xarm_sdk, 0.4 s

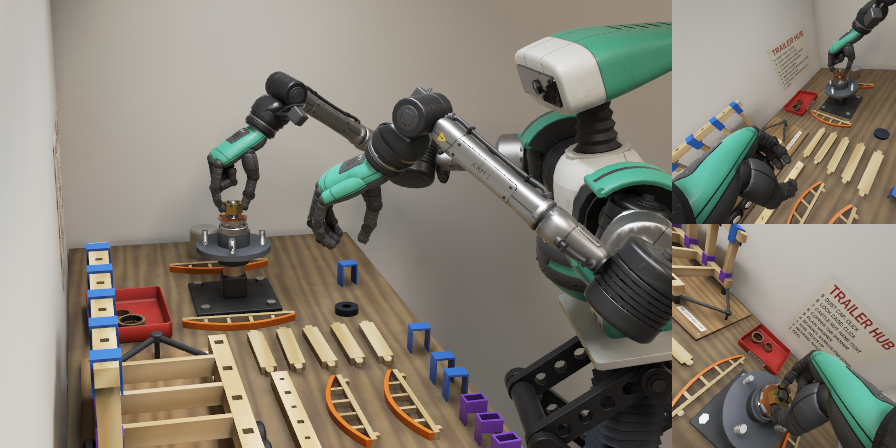R 668 -110 1039, 1 0 -100, 91 41 1, 14, tips 15 27 124, 15 66 125, 7 45 62, -10 43 56, -22 42 51. L 469 263 1115, -7 -25 -97, -97 25 0, 22, tips 15 -28 125, 21 -65 126, 4 -65 125, -13 -66 122, -27 -68 109. Base. Camera 497 1538 1541, -1 -95 -31, -100 0 2
right.set_servo_cartesian([667.8, -110.0, 1039.3, 179.5, 0.1, 114.5])
right.set_gripper_position(123)
right.move_thumb(14.9, 26.5, 124.0)
right.move_index(15.0, 65.9, 125.1)
right.move_middle(6.5, 45.0, 62.3)
right.move_ring(-10.1, 43.0, 55.9)
right.move_little(-21.7, 41.7, 50.9)
left.set_servo_cartesian([469.3, 263.3, 1115.0, 179.8, -15.0, -104.7])
left.set_gripper_position(195)
left.move_thumb(15.0, -28.4, 124.6)
left.move_index(21.0, -65.4, 125.5)
left.move_middle(3.9, -65.4, 125.4)
left.move_ring(-12.5, -65.9, 121.5)
left.move_little(-27.0, -68.3, 109.2)
base.move(0.0, 0.0, 0.0)

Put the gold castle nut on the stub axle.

right.set_servo_cartesian([667.2, -110.8, 1035.8, 179.7, 0.2, 109.2])
right.set_gripper_position(0)
right.move_thumb(16.3, 43.6, 119.2)
right.move_index(17.3, 49.8, 119.7)
right.move_middle(6.6, 45.0, 62.3)
right.move_ring(-10.4, 42.5, 56.1)
right.move_little(-21.2, 41.2, 51.3)
left.set_servo_cartesian([469.1, 263.0, 1115.2, 179.8, -15.0, -104.7])
left.set_gripper_position(199)
left.move_thumb(15.1, -27.6, 124.5)
left.move_index(21.1, -65.7, 125.7)
left.move_middle(3.9, -65.8, 125.4)
left.move_ring(-12.6, -65.9, 121.6)
left.move_little(-27.0, -68.1, 109.2)
